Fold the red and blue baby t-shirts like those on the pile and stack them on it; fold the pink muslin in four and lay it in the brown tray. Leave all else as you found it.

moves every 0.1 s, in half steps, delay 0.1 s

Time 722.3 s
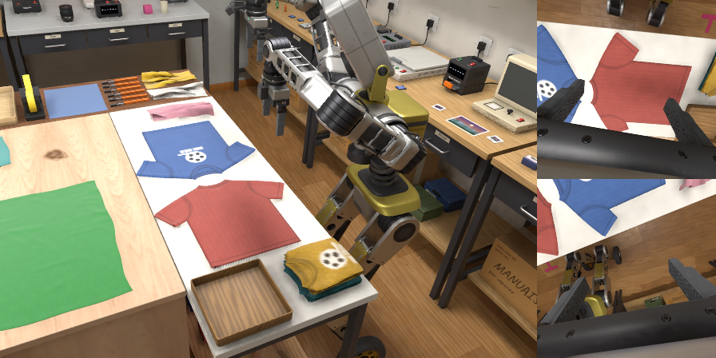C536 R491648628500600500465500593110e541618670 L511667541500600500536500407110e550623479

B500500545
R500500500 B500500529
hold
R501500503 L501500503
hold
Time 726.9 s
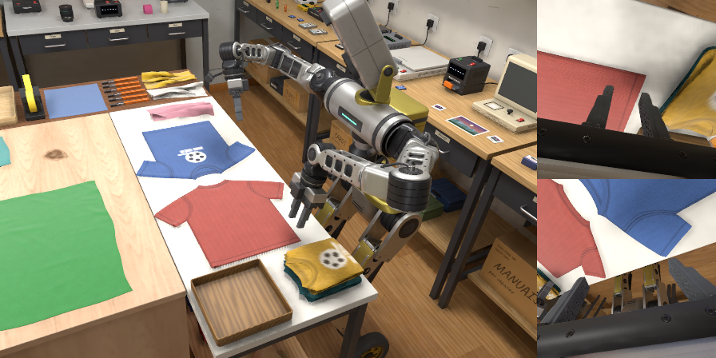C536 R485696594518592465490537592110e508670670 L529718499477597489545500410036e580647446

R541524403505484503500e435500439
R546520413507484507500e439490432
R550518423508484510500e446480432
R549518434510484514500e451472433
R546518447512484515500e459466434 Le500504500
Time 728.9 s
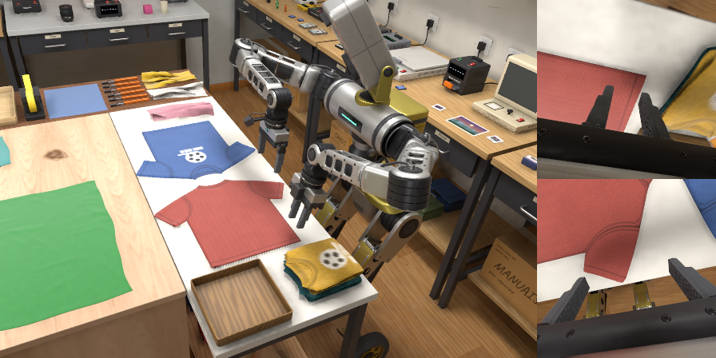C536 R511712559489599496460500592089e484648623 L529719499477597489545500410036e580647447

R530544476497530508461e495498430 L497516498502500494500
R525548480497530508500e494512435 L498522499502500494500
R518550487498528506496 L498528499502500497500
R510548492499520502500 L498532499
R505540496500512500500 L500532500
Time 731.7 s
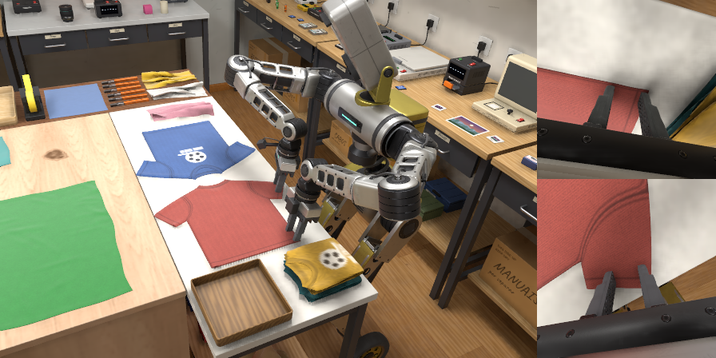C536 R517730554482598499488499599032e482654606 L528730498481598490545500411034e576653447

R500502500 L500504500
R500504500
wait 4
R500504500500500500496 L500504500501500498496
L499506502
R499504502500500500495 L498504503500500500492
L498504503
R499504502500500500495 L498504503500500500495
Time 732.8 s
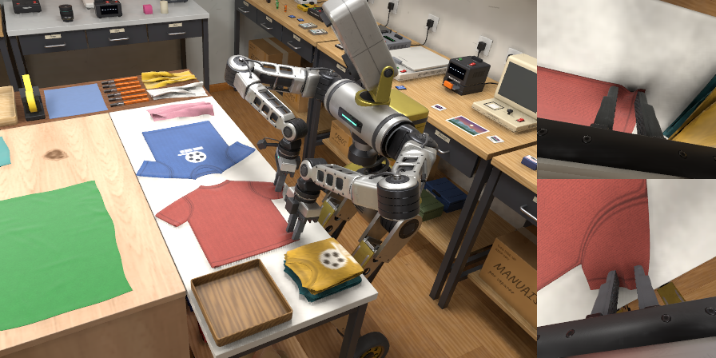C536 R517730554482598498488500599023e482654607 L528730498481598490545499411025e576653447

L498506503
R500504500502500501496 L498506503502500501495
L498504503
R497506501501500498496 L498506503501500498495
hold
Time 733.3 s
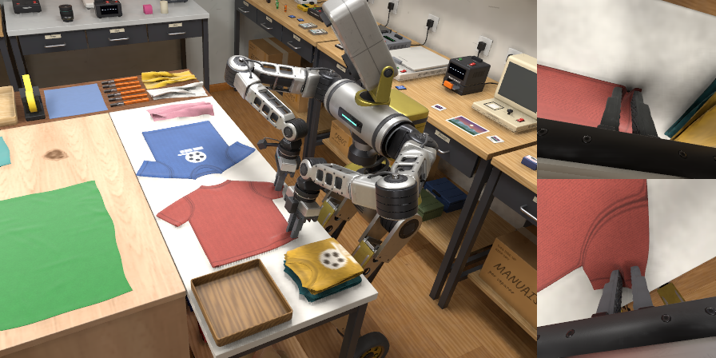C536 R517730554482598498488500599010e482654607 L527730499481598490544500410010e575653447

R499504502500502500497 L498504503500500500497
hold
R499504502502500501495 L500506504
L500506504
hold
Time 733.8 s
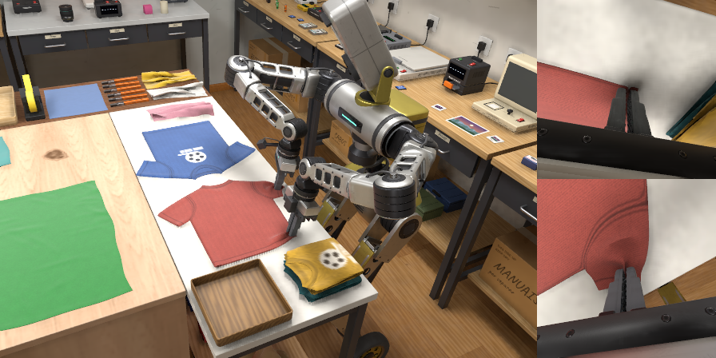C536 R517730554482598498489500599003e482654606 L527730500481598490544499410005e574653448

L499504502
hold
R499506502 L499506502
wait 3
R499504502
hold
hold
R497494501502498497500 L500500500503500495500
R496482500502498494500 L498496499505500492500
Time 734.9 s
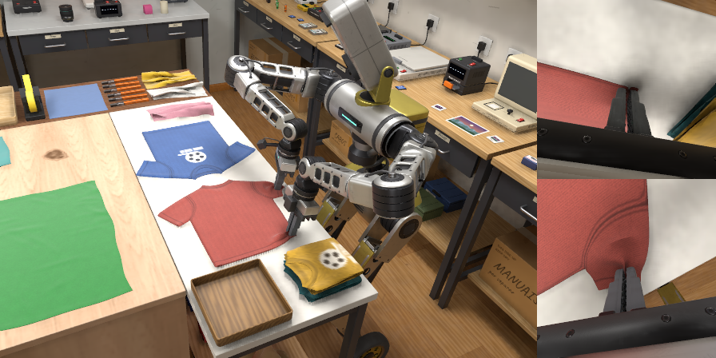C536 R517730554482598498488499599003e482654606 L527730500481598490544499410005e573653448

R493472496501498491500 L497490498506500490500
R493468496501496491500 L497486498508500488500
R489466495502494489500 L497486498507500485500
R484466492504496491500 L495486497507500485500
R479464489504496491500 L491484496507500485500
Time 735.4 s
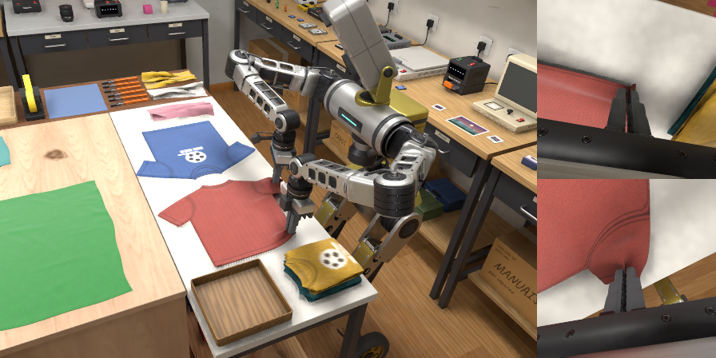C536 R514721552492600500485499599003e482651612 L526727499494600497544500410005e574652448

R474466485502494489500 L489484495507500485500
R468470484503494488500 L487486494508500484500
R464472482503496488500 L485486493508500484500
R461474480503496488500 L485488490508500484500
R458478480502496489500 L485490490508500484500
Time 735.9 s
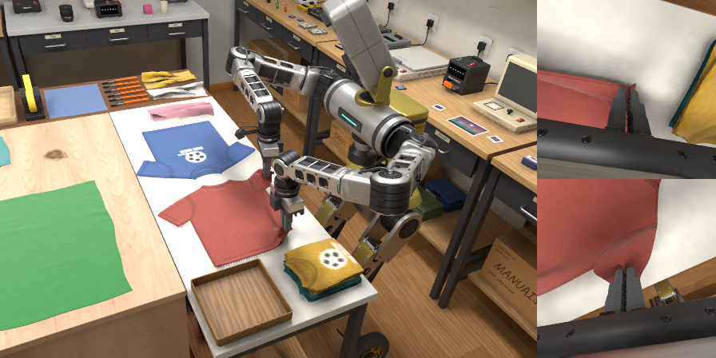C536 R505712548503600503480498598003e482650615 L522723498509599504544500410005e571652450

R456484479502494489500e500498488 L484492492508500484500
R456490476503494488500 L482494491507500485500
R454494475502496489500 L482496491507500485500
R453498477504496491500 L482498491508500484500
R453500477504494491500 L482500491508500484500
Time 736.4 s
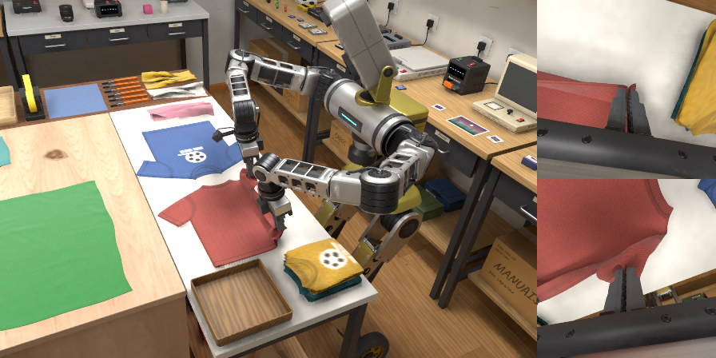C536 R493710542514599506475498597003e482651610 L517721495524596512544500410005e565654453

R456506476502494489500 L484502492507500485500
R459510479502496489500 L484504492507500485500
R461514480502496489500 L484504492509500487500e475510517
R463518483504496491500 L485506493509500487500e476506518
R468520484503496492500 L490508494506500487500e478512516
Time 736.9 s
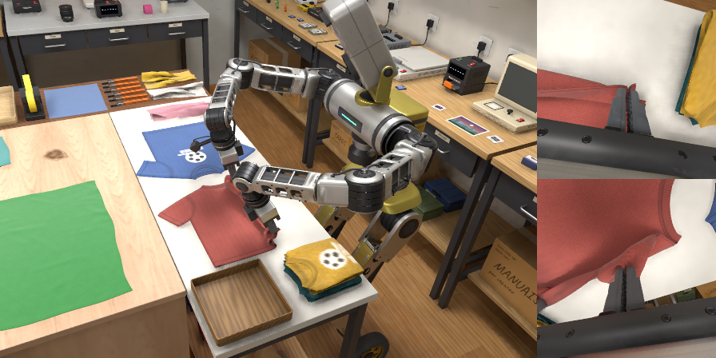C536 R482713536524597509471498596003e482656602 L513722493537591519544501410005e559657457

R473520487501496491500 L492508495506500487500
R475520487501496491500 L492508495505500489500
R479522489502496494500 L491508496505500489500
R484520492503496495500 L494508498504500491500
R491512496
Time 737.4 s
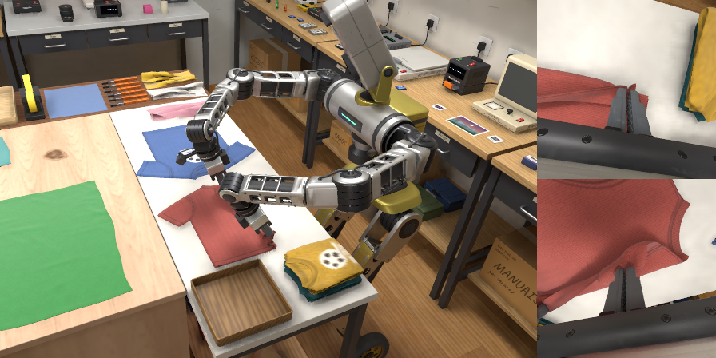C536 R475718533531594512467499595003e483661594 L511724492546585523545500410005e553661461

R497504498500500500500 L500502500
R500500500
hold
hold
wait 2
R507486504499500497500 L503494499501500498500
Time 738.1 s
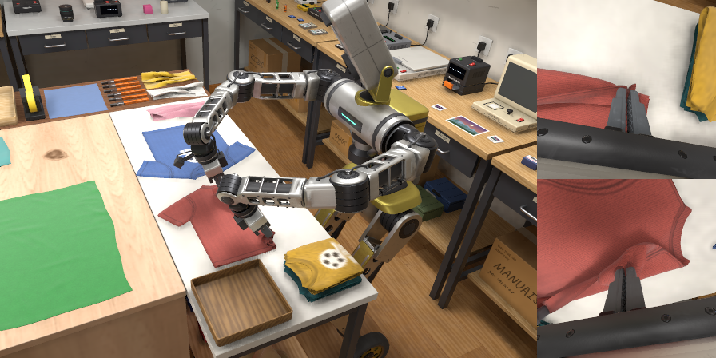C536 R475718533531594512468499595003e483661594 L511724492547585523545500410005e553661461

R516470508 L507488500
R523460512499498497500 L512486503501500498500
R527460513500498496500 L513486506502500497500
R532466516 L515488507502500497500
R536472518502500494500 L517490506502500497500
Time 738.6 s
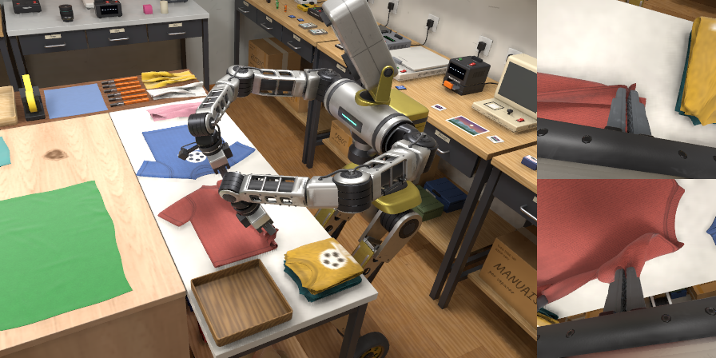C536 R480711535533594512467500594003e482658597 L513722493548584524545500411005e554660460

R539482520502500494500 L519494507502500497500
R539494520503500492500e498492522 L521498509500500496500
R542500520503500492500 L521502509500500496500
R542502520503500492500 L519504507502500497500
R536506518503500492500 L518508509502500497500
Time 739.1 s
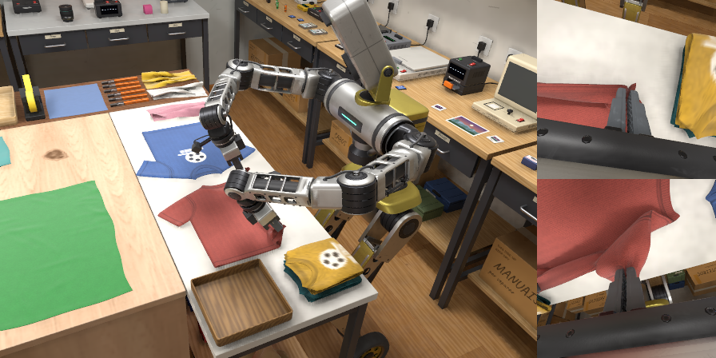C536 R490707540538592513467500594003e482656604 L518720495551582525545500411005e557660458

R530508517502500494500 L515508507502500497500
R518506509 L508504503
hold
R500500500501498498500 L500500500
hold
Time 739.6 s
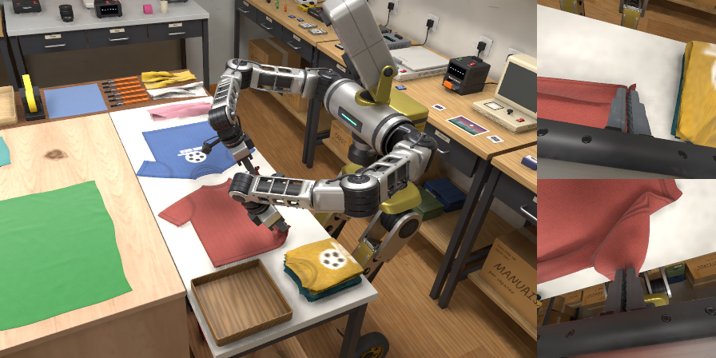C536 R497708543542590514467500594003e481657607 L521721496553581527545500411005e558661457

hold
hold
R493508496501500498500 L498502499501500498500
R487514494502498497500 L495504497503500495500
R482520491503496492500 L492506497503500492500
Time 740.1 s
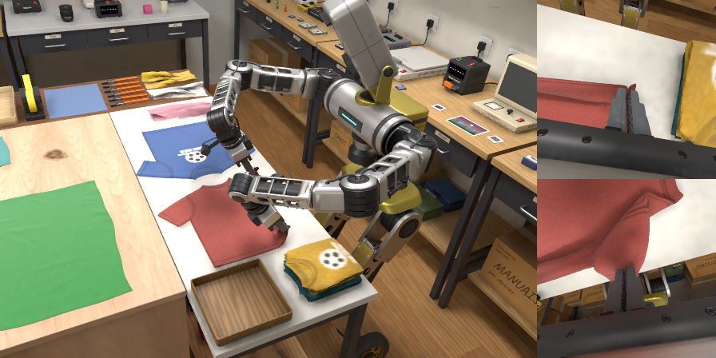C536 R496709543543589515466500594003e481658606 L521722496553580527545500411005e558661457

R479522489503496492500 L492506497504502491500
R477526488504498491500 L492506497505502492500
R474526488504498491500 L492506495506500490500
R474528488504496491500 L490506494505500489500
R475528487503496492500 L490508494504500491500
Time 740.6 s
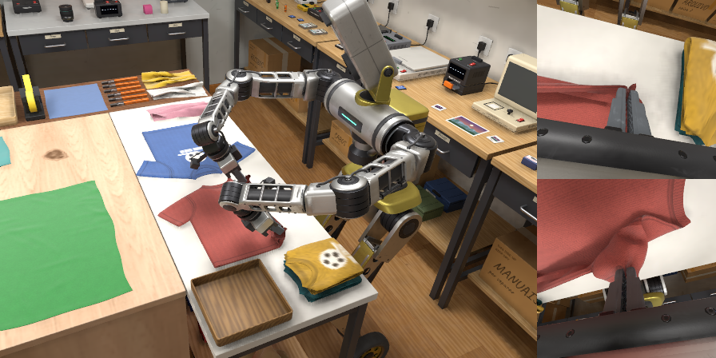C536 R490716540550584519464500593003e482663599 L518723495560574530545501410005e554664461

R477526488504496493500 L492506495504500491500
R477524488504496493500 L493504496504500491500
R480522490503496492500 L495506497504500493500
R484516492502498494500 L494504498503500495500
R491508496502498497500 L497502498
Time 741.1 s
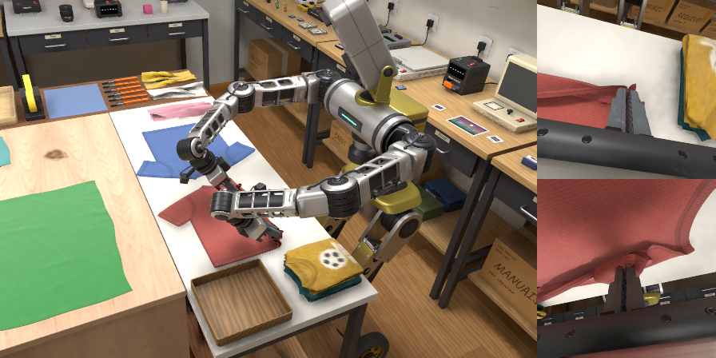C536 R484722537556580524461500592003e484669589 L516725493566568533545501411005e549668465

hold
hold
R500500500
L498500499
R496502500 L493500496
R490504501 L490498494
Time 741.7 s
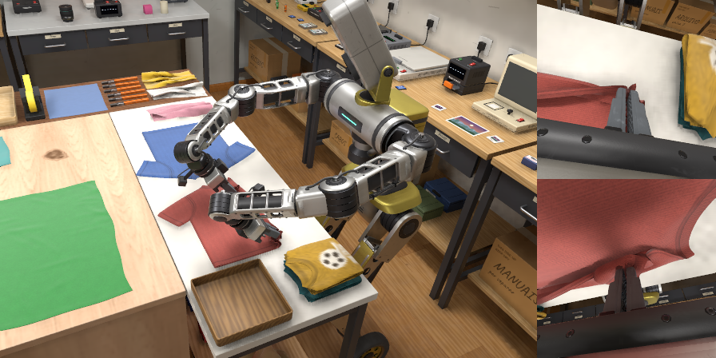C536 R483723536556579524460500592003e486670586 L516725493566567533545500410005e548669467

R489504502 L488498492
R492504502500500500510 L490498494500500500504
R493502500500500500506 L493500496
R496502500500500500512 L497500498500500500510
L498500499
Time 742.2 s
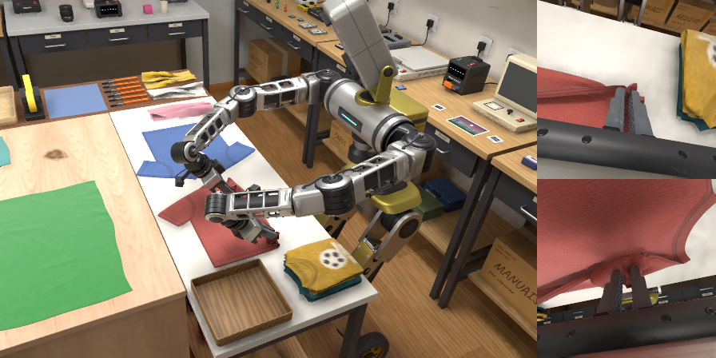C536 R480724537556579524460500592008e486670584 L513725492566567533545500411018e547670469

hold
hold
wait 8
R498500499
hold
R500500500
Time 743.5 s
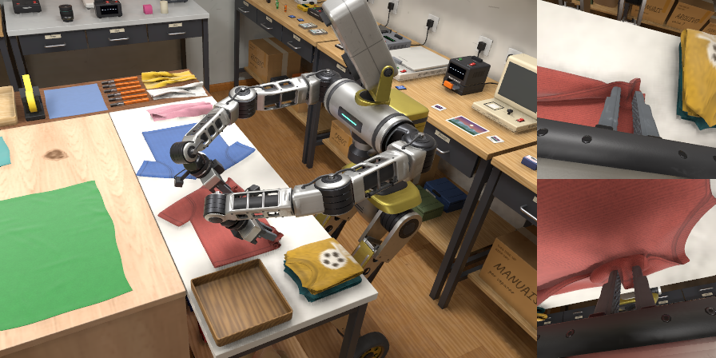C536 R480724537556579524460500592018e486670584 L513725492566567533545500411018e546670469

hold
hold
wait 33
R500500500500500500510 L500500500500500500511
hold
R498498499499500502503 L498500499
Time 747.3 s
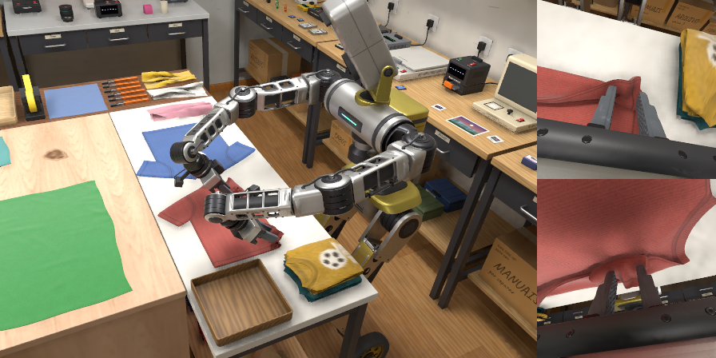C536 R480724537556579524460500592028e486670584 L513725492566567533545500411029e546670469

R495496497497500508500 L495498497498500503500
R490494494494500513500 L491496496497502505504
R482488491492500516500 L484490492495500508500
R474484488491500518503 L480488490495500508500
R471482486493500519500 L477486488494500510500
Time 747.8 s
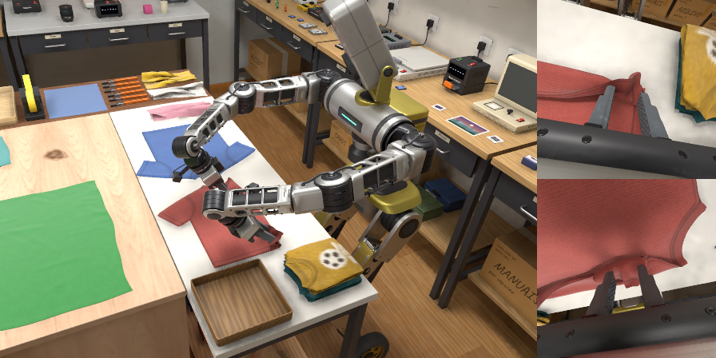C536 R476721535547586520460500592034e485666587 L510723490563571531544500410033e546668470

R471480486493500519500 L476486489494500513500
R474482485490500520500 L474484488491500518500
R475480487490498520500 L475482487488500523500e511466486
R477480488491498521500 L474480488488500526500e518458483
R474480488490498522500 L475480487488500526500
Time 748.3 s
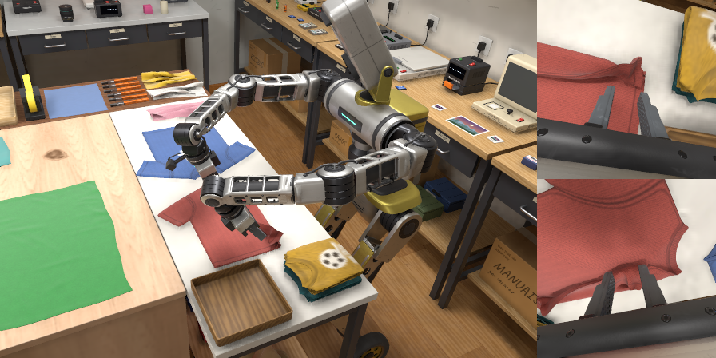C536 R470717531531594513459500591034e485662588 L504719487551583525544499410033e546663469

R474480488490496520500 L475480487487500525500
R475478487490496520500e498474506 L473478487487500525500
R475480487491498521500e500474507 L473478487489500524500
R475480487493498519500 L473476487489500524500
R475480487491498518500 L474478485489500521500
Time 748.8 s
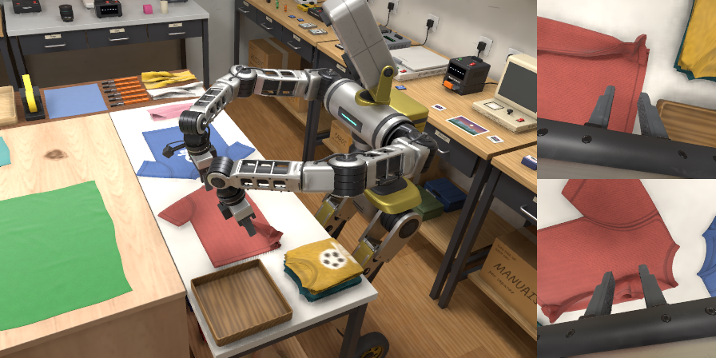C536 R462711527511599505457500590034e485655591 L496712483528595514544500410033e551652465

R480480487492498516500 L475478487490500520500
R488488492 L485486493494500513500
R497496498498500503500 L495496497
hold
hold
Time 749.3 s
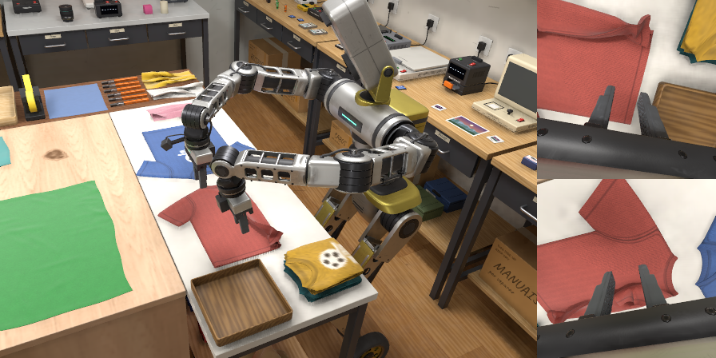C536 R459708526503600501456500590034e485653592 L492709481519598509544500410033e553650464

R495500497499498502500 L498500499500492500500
R488500492 L493500496497484501500
R485502490498496503500 L490502494496480502500
R485502490497496505500 L488502492496478502500
R483502489497496505500 L488502492497474501500
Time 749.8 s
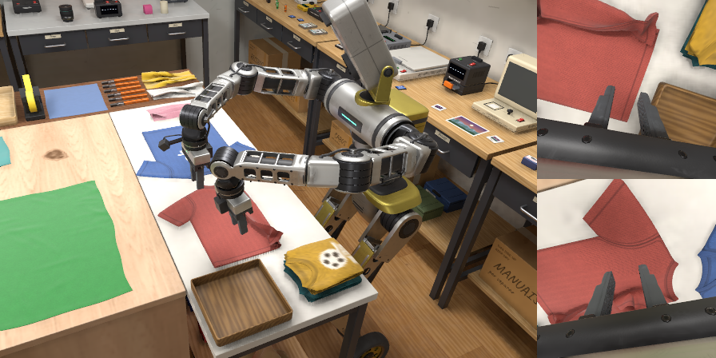C536 R457708524501600500454500589034e485653591 L491710480517598509554499416033e553650464

R481502488497496505500 L488502492496474502500
R481504488497496505500 L488502492496472502500
R481504488496496507500 L488502490494470501500
R480506487496496507500 L487506491494468501500
R480508487496494507497 L487508491495466504500
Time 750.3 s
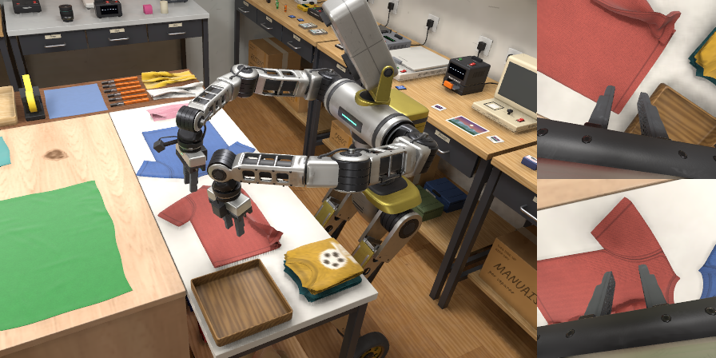C536 R451709521495600496450501587034e486654588 L487710478513599509577496436033e552650465

R480508487496494507500 L487508491495464504500
R480508487496494507500 L488508490494464501500
R480510487496494507500 L487508491494464501500
R480512487496496507500 L488510490493464503500
R480512487496496507500 L488512490495464504500
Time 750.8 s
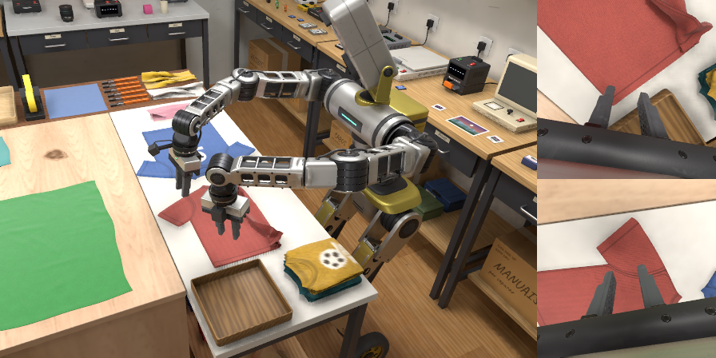C536 R446711518490599492446501584031e486656585 L484712475508599508593495463033e551651465

R480514487495494508500 L488514490495464504500
R481516488495494508500 L488514490493464503500
R482516491496494507500 L489514491494464501497
R483516489496494507500 L489514491496466502497
R483516489496494507497 L489516491495466504500e497496505
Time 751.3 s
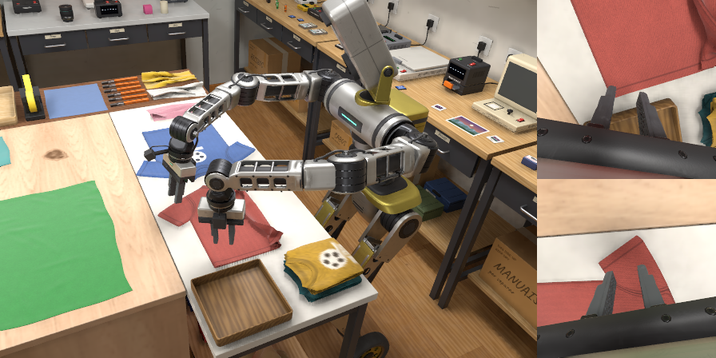C536 R441716514483598487441501581031e487659583 L480717472503600504600497499030e550652466

R485518490496496507500 L490516494493468503500
R485518490496496507500 L490514494494470501500
R487518491497496505500 L493516493496470502500
R488518492497496505500 L494520491496472502500
R490524494497496505500 L494526494497474501500
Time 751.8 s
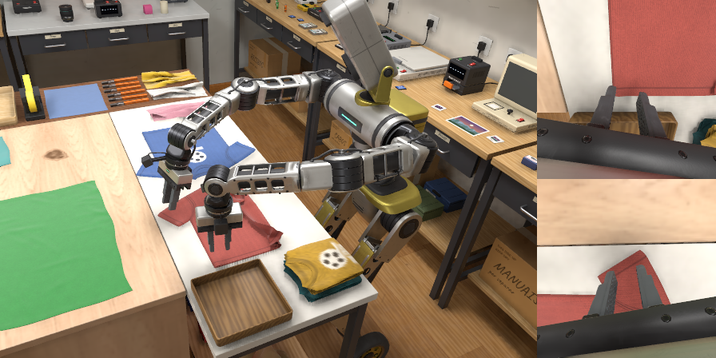C536 R437721512479596483438500578028e487663582 L478721470500600500596500528030e549653468

R490532494497496505500 L493532496500476500500
R492534495498496503500 L495534497500480500500
R493530496498496503500 L496532495500484500500
R497518498 L498520496500490500500
hold
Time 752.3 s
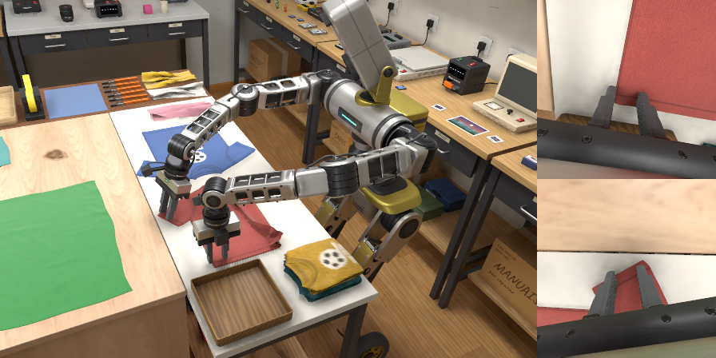C536 R435728510476595480435500576028e487667581 L477729469501600500590499544030e547657469

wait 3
L500500500
R501504503 L500506500
R504508505 L501510498
R504508505 L501510498
R502504501 L500506500
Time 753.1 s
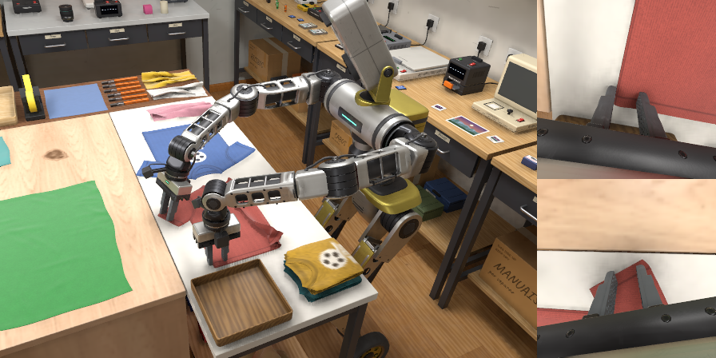C536 R436729511476595480435500576028e487667583 L477730469500600500590500544030e547659469

R498506499 L500504500
L500506500
hold
R500506500
L500506500
R498508499
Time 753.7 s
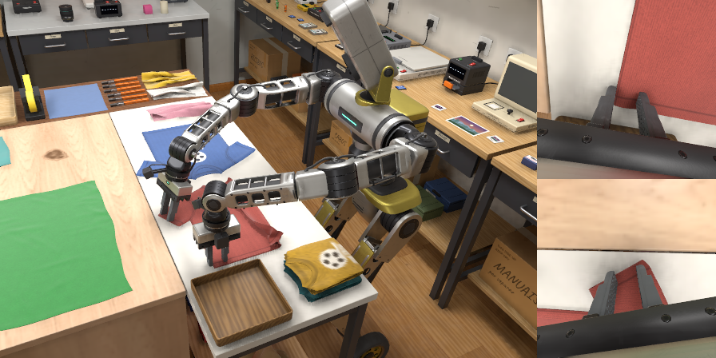C536 R435730511476595480435500576028e487668582 L477731469500600500590500544030e547659469

hold
L500508500
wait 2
R500508500501500498496 L500508500500500500496
L502506501
R503508499500500500496 L503506502500500500496
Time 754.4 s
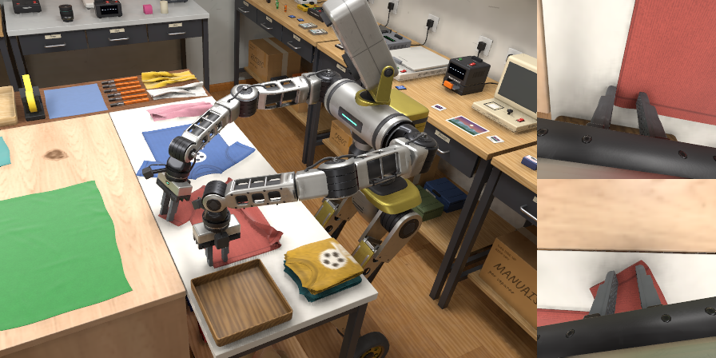C536 R435730511476595480435500576024e487668582 L477731469500600500590500545026e547659469

L503508502
R503508502501500498496 L503508502500500500496
L506506502
R502510501501498498496 L506506502500500500496
R503510502 L505508503
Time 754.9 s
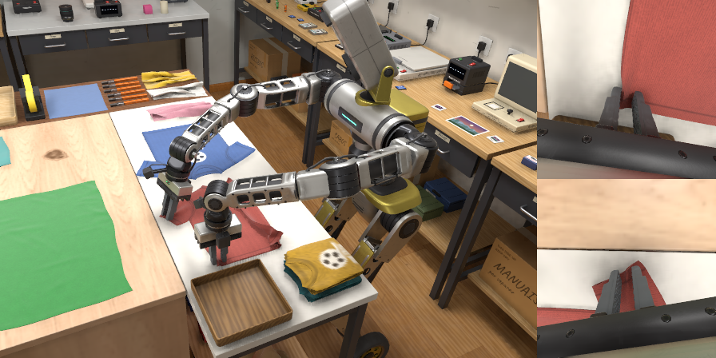C536 R436730511476595480435500576016e487668583 L478731470500600500589500545017e548658468

R503510502500500500497 L503508502500500500496
R503510502 L503508502
R503510502501500498497 L504508500501500498497
L506508502
L506508502
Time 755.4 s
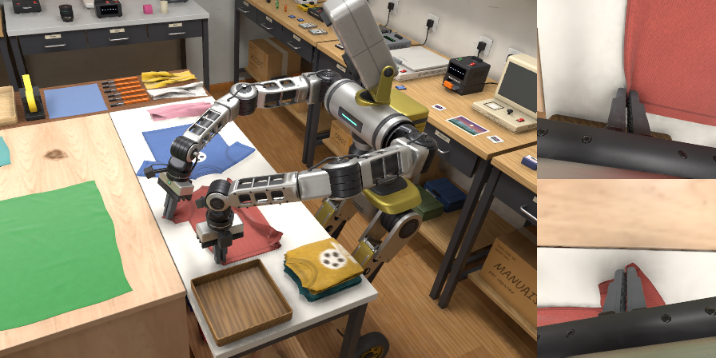C536 R436730511476595479435500576004e486667584 L479731470500600500589500545005e549657467

R503510502 L506510502
R503510502501500498495 L505510503
hold
R502512501
hold
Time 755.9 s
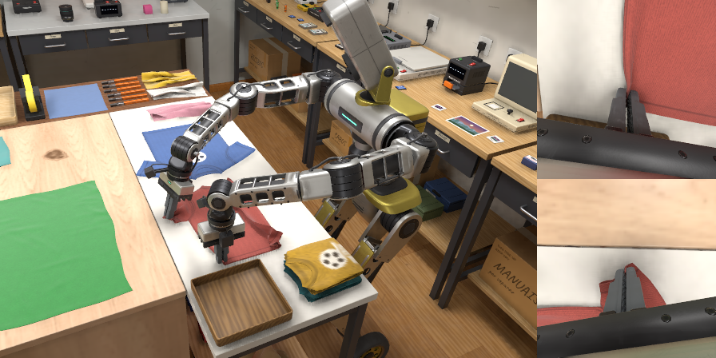C536 R437730512476595479435500576003e486667584 L480731471500600500589500545005e549657466

hold
R502510501
L503512499
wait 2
R507502504502502501500 L503508502500502500500
R513494509499504502500 L505506503499502502500
R519486512498504503500 L508504503498500503500
R519478512497504505500 L509500504498500503500
R521474511497504505500 L508496505498500503500
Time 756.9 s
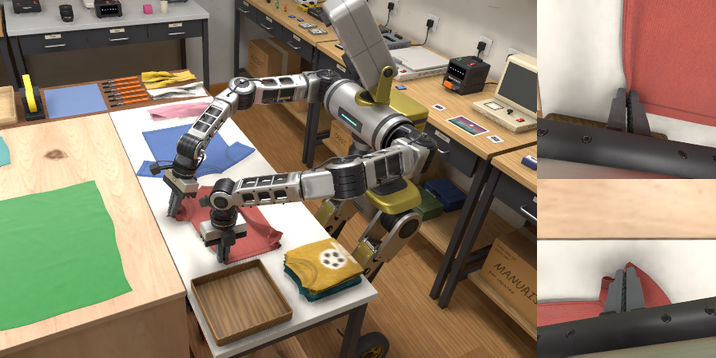C536 R440728514474594479437500578003e484665589 L481730471498600499590503544005e551656465

R523472512495506504500 L508494505497500505500
R524470515495506504500 L508492505496500507500
R525468516496506507500 L508490505497500508500
R530468517496506507500 L508490505496502507500
R529466518496506507500 L509490504496500507500
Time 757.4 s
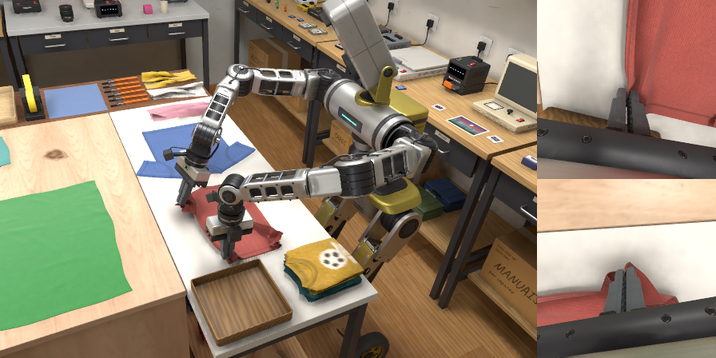C536 R446719517467591476441500581003e482658598 L483728472492600496589509544005e554652462

R529462518496508507500 L509488504496500509500
R530458519495508508500 L508486505496500509500
R532458521495506508500 L508486505495500508500
R532462521495506508500 L510488506494500510500
R533474519495508508500 L511492505495500511500
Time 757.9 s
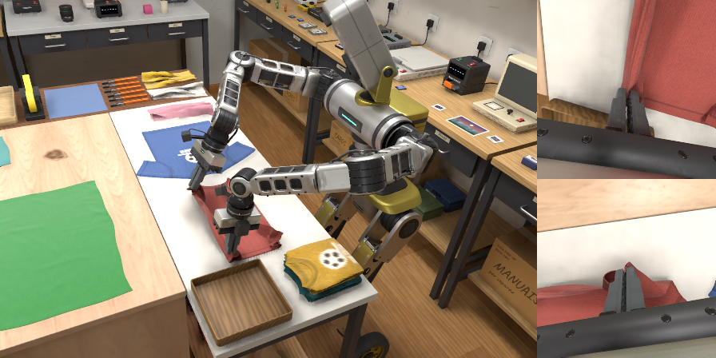C536 R455709523459587474446500584003e482651607 L485725474484598491588518543005e559647459

R535488520495508508500 L509496504494500513500
R535506520495508508500 L507500504492500516500
R535520520495508511500 L508504505491500518500
R533532519495508511500 L509506504490500520500e520504484
R533536519495508511500 L508506503490500520500e518510483
